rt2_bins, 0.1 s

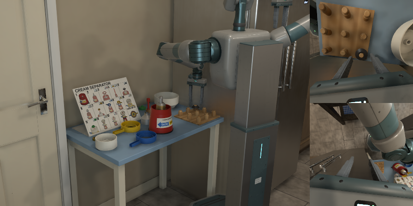R 132 -396 618, 0 0 -100, 0 100 0, 60. L 565 -124 68, 1 1 -100, 87 50 1, 70. Base. Camera -1439 1389 883, 82 -48 -32, -51 -86 0

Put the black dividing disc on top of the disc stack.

0 128 128 128 128 128 128 136 128 128 126 128 128 128 116 128 128 128
